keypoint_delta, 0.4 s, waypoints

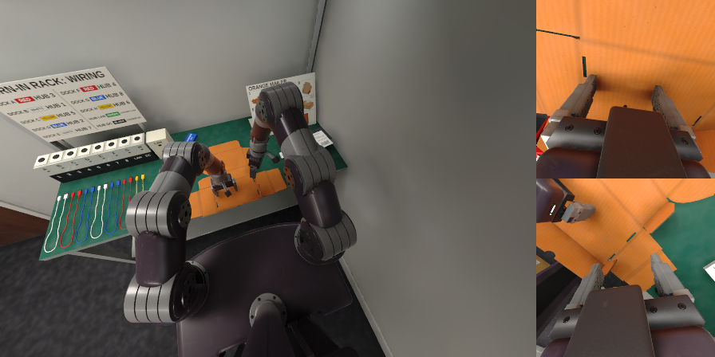R -60 727 477, -13 99 -4, 28 8 96, 77. L -219 843 415, 0 100 1, 95 0 32, 90. Base. Camera 1657, 0 86 50, 100 0 0

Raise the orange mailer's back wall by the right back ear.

R472529561563508487444492517 L500509497504500504496501501 B499500500
